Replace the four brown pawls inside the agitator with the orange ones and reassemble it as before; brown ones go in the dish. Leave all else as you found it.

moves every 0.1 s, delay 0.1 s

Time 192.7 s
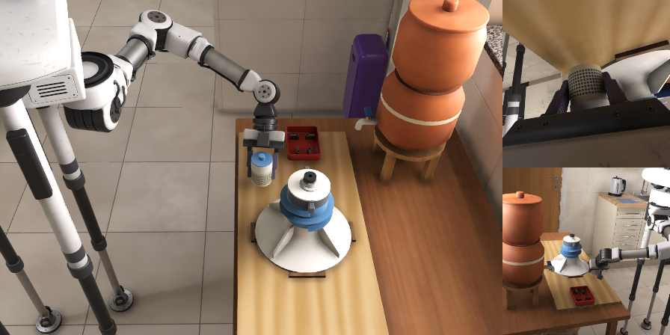C545 R509750488494575434600500490055e434682564

R514440478500505500500e520475492
R517439474499505500500
R519441471499506500500
R522444467500506501500
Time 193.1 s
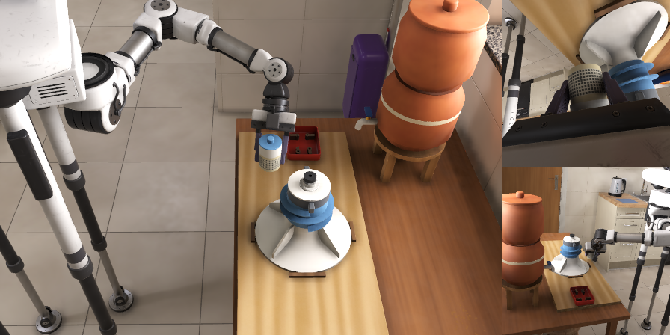C545 R514727479490576435599500484055e442671561

R525447464500506500500
R528453459500505500500
R529461457500505500500
R529476457500504500500
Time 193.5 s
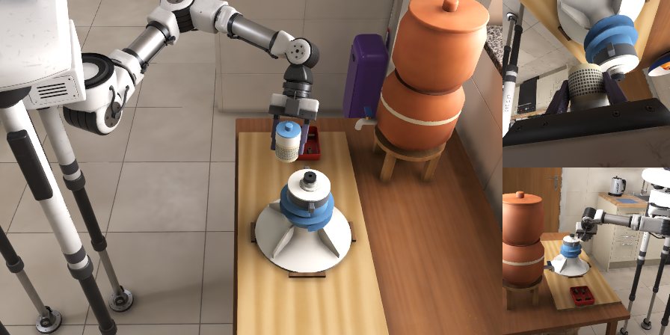C545 R524705465484575436597500476055e457661551

R526490461
R519504472499501500500
R511512484
R505513494
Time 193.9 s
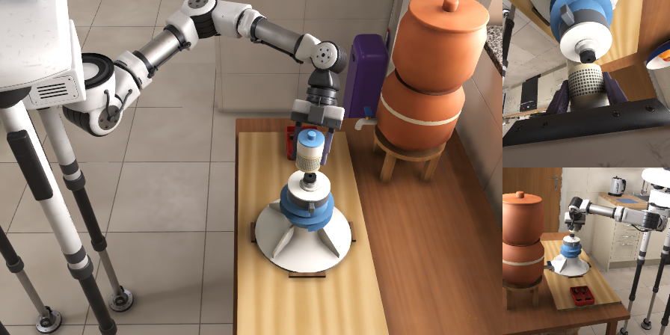C545 R533699449481575437596500472055e471659539

R501509498
R500504500
hold
hold
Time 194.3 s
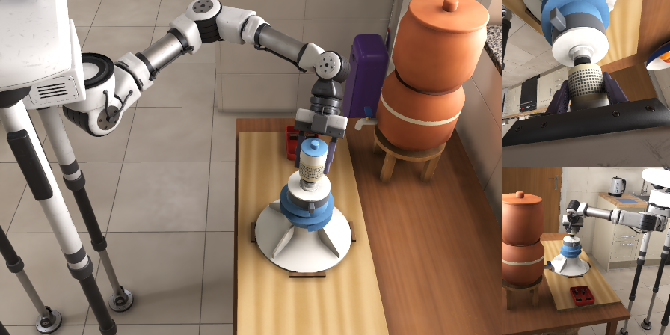C545 R535703447481575436596500472055e473661538

hold
R499506500
R499512500
R500516500
R500517500
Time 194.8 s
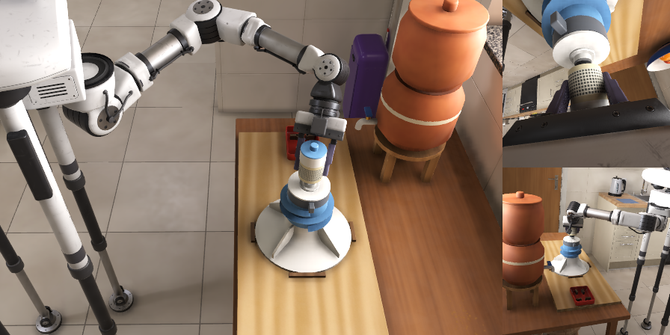C545 R535706447481575437596500472055e473663539

R500515499
R500512500
R500507500
R500504500
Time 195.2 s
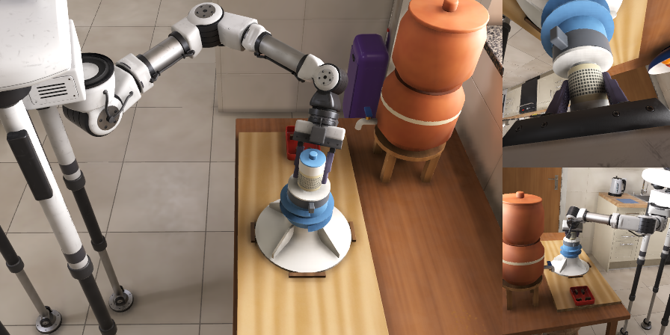C545 R535711447481575437596500472055e473665539

R500502500
hold
R500501500501500500500
hold
hold
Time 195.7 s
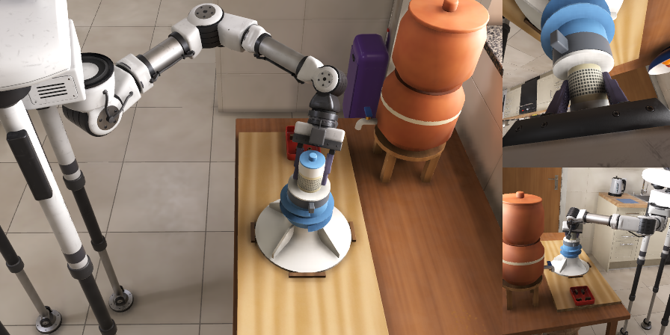C545 R535712447481575437596500472055e473665539

R500504500
R500508500
R500510500
R500512500
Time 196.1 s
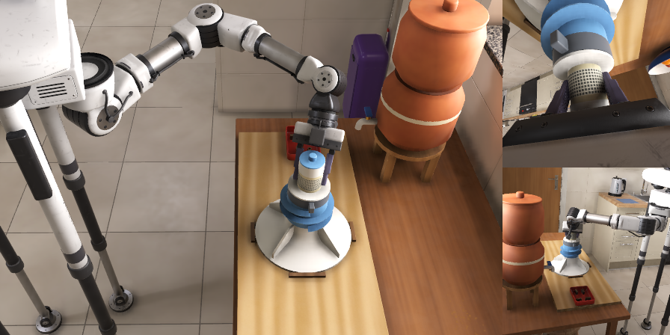C545 R535712447482575436596499472055e473665539

hold
R500511500
R500507500
R500503500
R500501500
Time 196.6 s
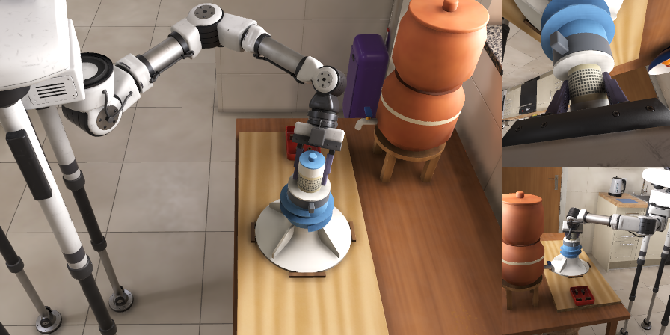C545 R535713447482575436596499472055e473666539

R500500500
R500499500
hold
hold
R500499500501500500521
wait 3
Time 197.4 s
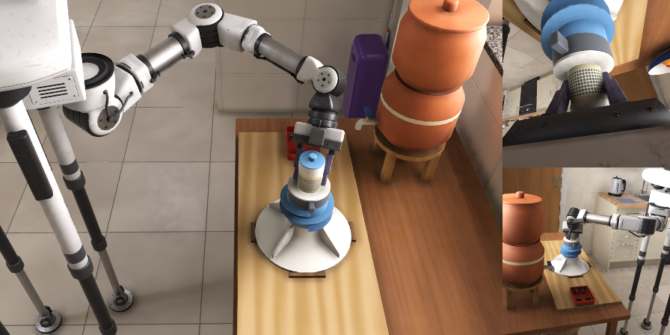C545 R535713447482575436596499472055e473665539

R500500500
hold
R501499502
R501494505
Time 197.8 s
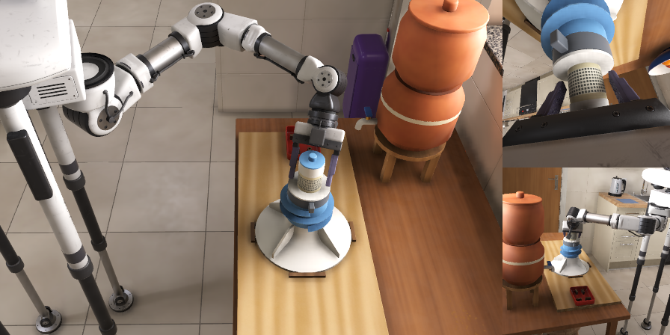C545 R535712447482575437596500472076e473665539

R503486512
R506477520
R508468528
R510460533
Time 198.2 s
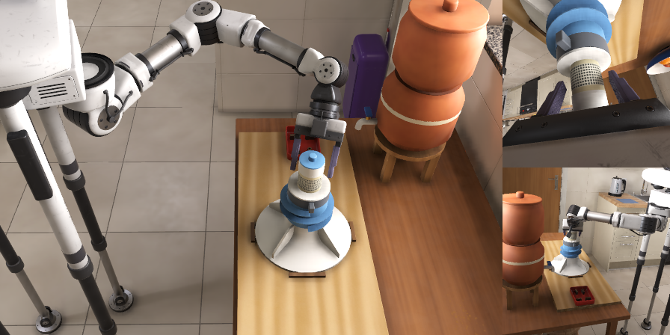C545 R536707452482576437596500472076e472663540

R510458535
R509462532
R507472524
R505481515
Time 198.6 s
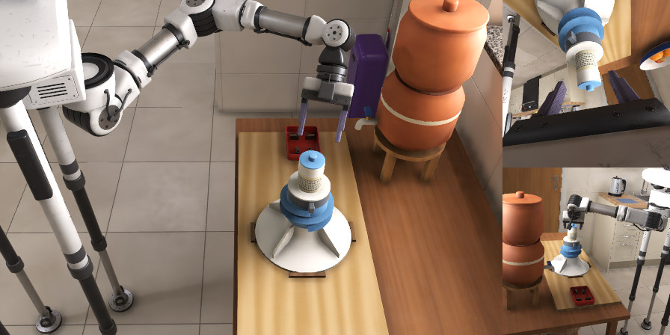C545 R540691465482576437596500472076e469657540

R503490508
hold
hold
hold
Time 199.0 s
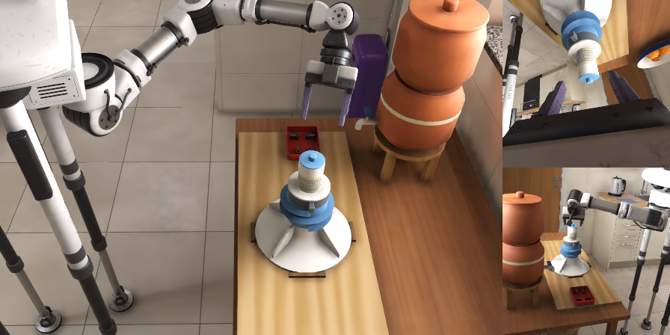C545 R541686469482576437596500472076e469655540

hold
hold
hold
hold
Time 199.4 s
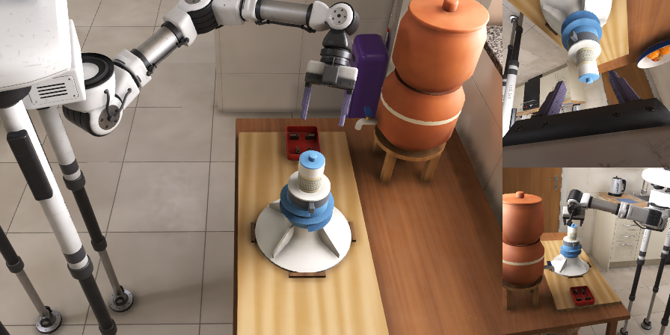C545 R541686469482576437596500472076e469655540

hold
hold
hold
hold
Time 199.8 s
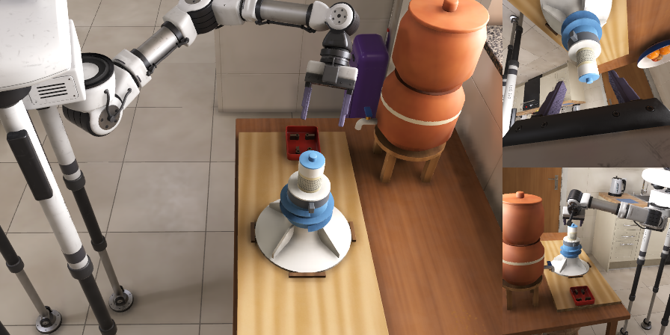C545 R541686469482576437596500472076e469655540

done
